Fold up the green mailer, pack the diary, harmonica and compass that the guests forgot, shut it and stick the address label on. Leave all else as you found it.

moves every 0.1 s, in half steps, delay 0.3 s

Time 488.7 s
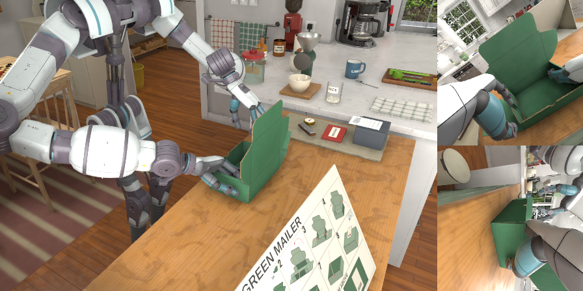C532 R513673461572559465548494588003t521550651i530574652m506573655e357603439 L524649520501600499417501556077t517473653i530410654m507340649e513646639

L509498504500516498500t504510501i500491501m499533506
L517498508498532498500m499536506
L522496511498538498500i500493500m499531502
L521496508499538496500m500514500
L521496506499538496500m500509500
L521496508498538498500m500508500
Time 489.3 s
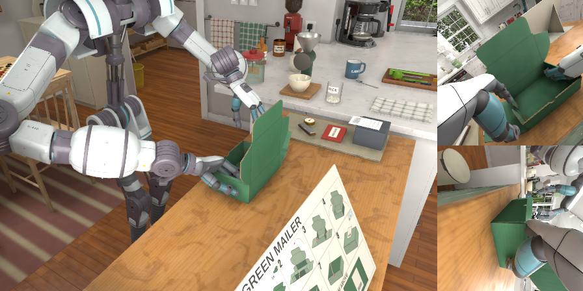C532 R513673461572559465548494588003t521550651i530574652m506573655e357603439 L526649521502600499427502568074t520481654i530402655m506373655e515644643

L521496508498538498500m500510500
L521496508498538498500m500510500
L521496508498538498500m500511500
L521496508499538496500t501501500m500499500
L523496509499538496500t501494499i500504500m500499500
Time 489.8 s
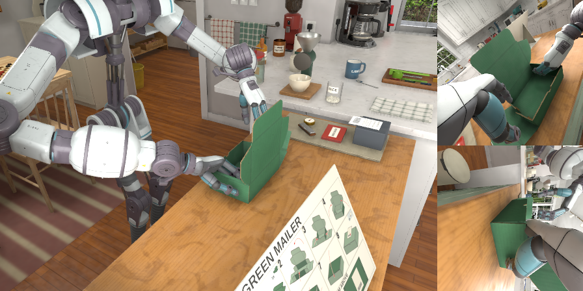C532 R513673461572559465548494588003t521550651i530574652m506573655e357603439 L532648523506600497456505589067t521483654i530401655m506390654e519638654

L523496509500538498500t500501500i500499500m500502500
L521496508500538498500t500501500i500499500m500505500
Ri499493498m500485493 L521496508498538498500m500505500
L521498508498536498500m500504500
L523496509498536498500
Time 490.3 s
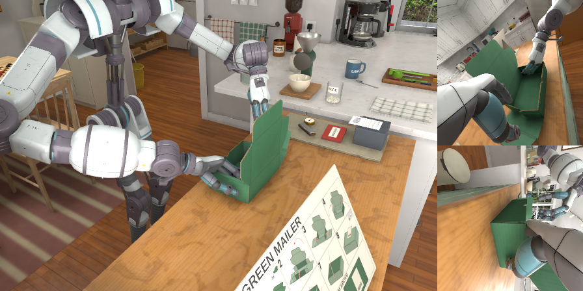C532 R513673461572559465548495588003t521550651i530574652m506573655e357603439 L538647525508600495491506599062t521481653i530402655m506396655e524631661

L522496511500538498500
L522498511500538498500
L526498514498538498500
L529500518494536499500
L537502528489534502500
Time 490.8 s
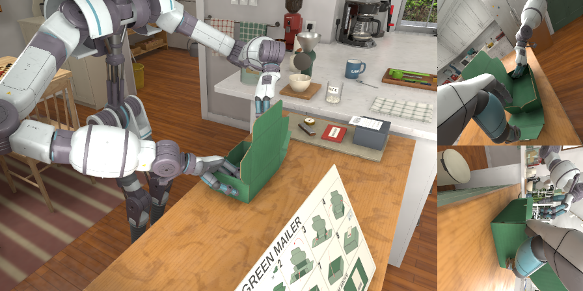C532 R513673461572560465548495588003t521550650i529574653m505573655e357603439 L543645528508599491527507596062t521483654i530401655m506400655e527625663

L546506542487530505500
L557510559479522512500
L561518570472512517500
L561526572469506520500
L554540562471504521500e469530530
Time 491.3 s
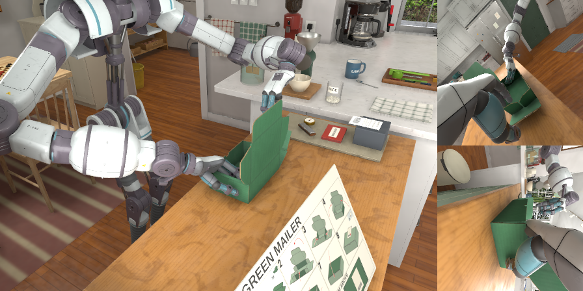C532 R513673461572560465548495588003t521550650i529574653m505573655e357603439 L553645535503598479555516582062t521483654i530401655m506400655e528623665

L530568531474504519500e468542506
L506588499476504517500e465554482
L483582472479504514500
L474548456481502510500
L468506448489502504500
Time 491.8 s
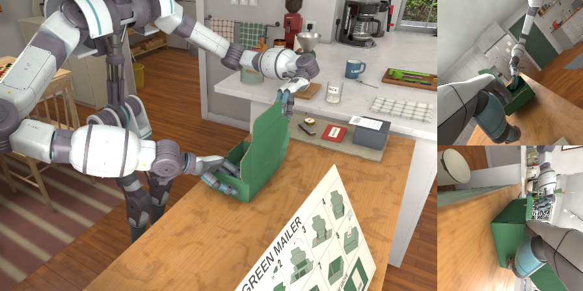C532 R513673461572559465547495588003t520550650i529574653m505573655e357603439 L565654549485588455554545571062t521483654i530401655m506400655e520632673

L468474448494500501500
L469458444494500499500
L469460444495500497500e504500478
L467470440493502496500e501502474
L468480436491502496500
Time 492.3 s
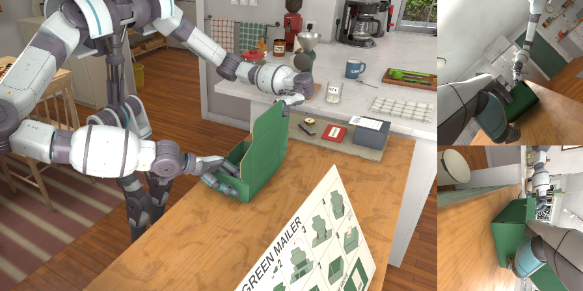C532 R513673461572559465548495588003t520550650i529574653m505573655e357603439 L557661536477578442552560561062t521483654i530401655m506401655e514642665

L469494432487502493500
L471500431486500491500
L473512433484500487500
L477518436486500481500
L482528451495496473500e491510486
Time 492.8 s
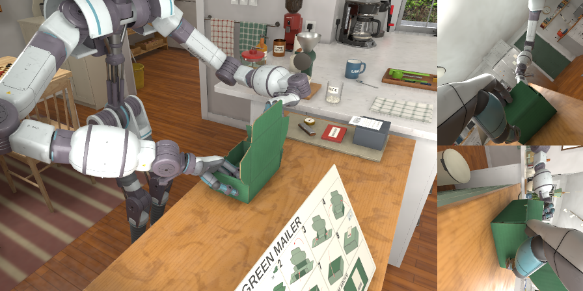C532 R513673461572560464548495588003t520550650i529574653m505573655e357603439 L549655519480574436556563555062t521483654i530401655m506401655e514644656

L487534467505490468500e498502510
L491536484509486465500
Rm501484492 L493536494510486469500
L498520500508490481500
hold
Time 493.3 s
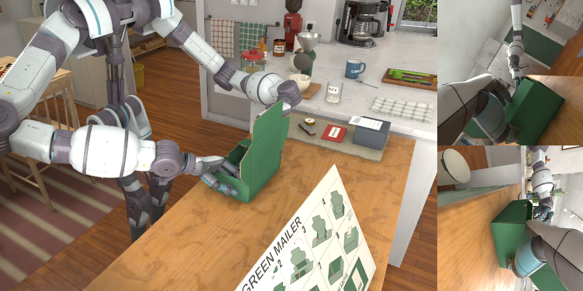C532 R513673461572560464548495588003t520550650i529574653m505573655e357603439 L545661506500574432567551555062t521483654i530401655m506401655e511648649

hold
L502502498500500500500i499500500
L500504498500500498500t500499500m500502500
L494504491499498494500t500495500i500501500m500505500
L487504483499496487500t500492500i501500500m500508500
L490506488499496484500t500490500m500510500
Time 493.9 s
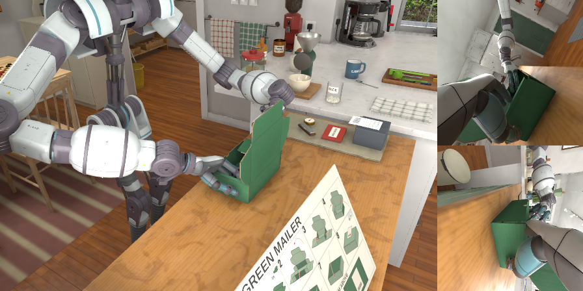C532 R513673461572560464548495588003t520550650i529574653m504573655e357603439 L545665506512576436569540561062t521483654i529400655m506401655e510648653

L495508497499496484500t500501500m500511500
L498510502499494485500t500496499i500504500m500500499
L498510502499494485500t501496499i500505500
L499512504499494484500t501493499i500506500m500498500
L499514504497494483500
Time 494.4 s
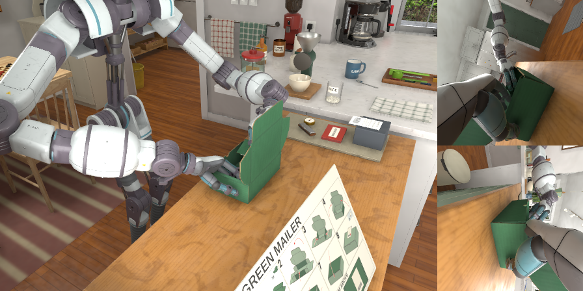C532 R513673461572560464548495588003t520550650i529574653m505573655e357603439 L543666504523573436571533562051t521478654i530399654m506413655e509649654

Rt501521491i501494498 L501516504497494485500
L502514502497494485500t500497500i500505500m500502500
L502512502499494485500t500496500m500502500
L500514502499494485500t500495499i500505499m500503499
L499514504497492485500t500494499i500505499m500504499
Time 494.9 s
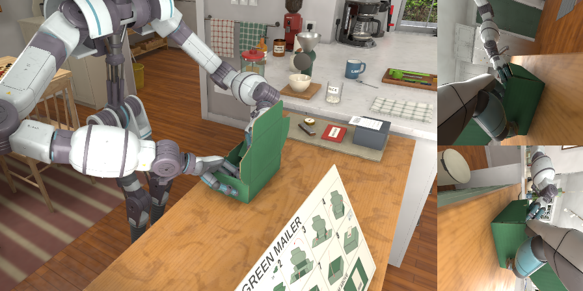C532 R513673461572560464548495588003t520550650i530574653m504573655e357603439 L543669505538567436571523566044t522472653i530404655m506411654e506651659

L501514504497492485500t500494499i500505499
L500512502497492485500t501494499i500505500m500503500
L498510500497494487500t501494499i500505500m500503500
L498508498498496491500t501494499i500505500m500503500
Lt501493499i500505500m500503500
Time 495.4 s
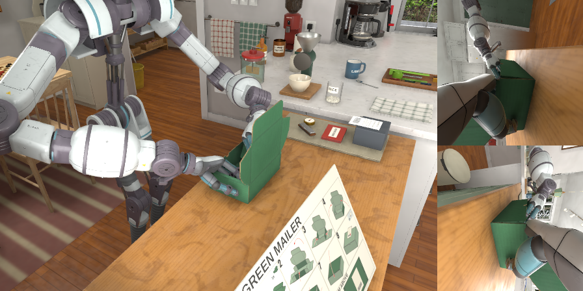C532 R513673461572560464548495588003t520550650i530574653m504573655e357603439 L544672506550561438570515570032t521466652i530410654m506416653e503654662

Lt502491498i500506499m500504499
Lt502490498i500506499m500504500
Lt502489498i500507499m500504500
L500502498t502488497i500508498
L502504500t502486497i500509498m500503499
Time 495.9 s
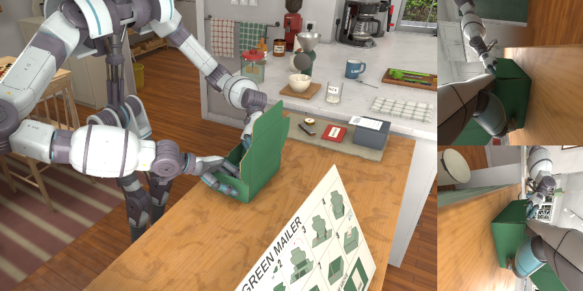C532 R513673461572560464548495588003t520550650i530574653m504573655e357603439 L544673506555556439568512572024t521462652i529415654m506422653e500656663

L504506501t503485496i500510498m500504499
L505506503t503485496i500510498
L507508504t503484495i500512497m500505498
L507508504t504483495i500513497m500506498
Rm502483491 Lt504483495m500507498
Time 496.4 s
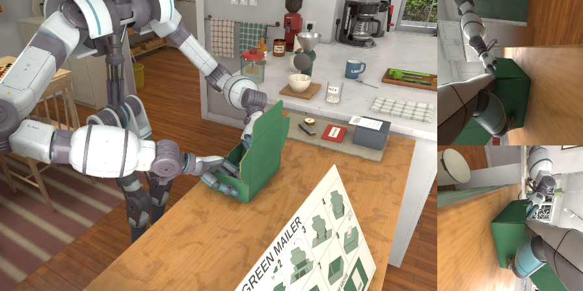C532 R513673461572560464548495588003t520550650i530574653m504573655e357603439 L544673507556557439568512573019t520460652i530416654m506424654e500656663

Lt504483495i499513497
Lt505481494i499514496m501508497
Lt505480494i499515496
hold
L505510503t506479493i500516495m500510496
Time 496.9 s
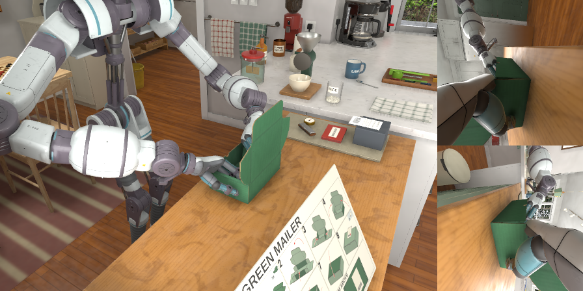C532 R513673461572560464548495588003t520550650i530575653m505573655e357603439 L544673507556557440567512573017t520458651i530417654m506424654e500656664

Lt506478492i500517495
L506512501
Lt506476492i499518495m500511496
hold
Lt507476491
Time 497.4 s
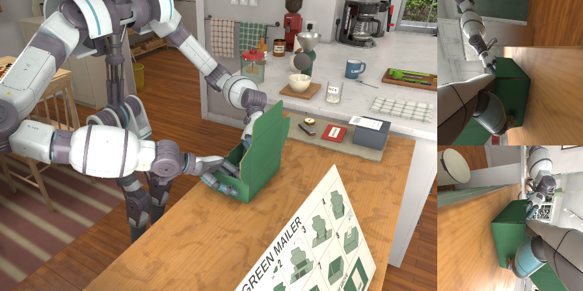C532 R513673461572560464548495588003t520550650i530575653m505573655e357603439 L544673507556557440567512574015t520457652i530418654m506424654e500656664

hold
L506512501
L506518501
L506524501498504498500
L506530501499502496500t505476491m501509496
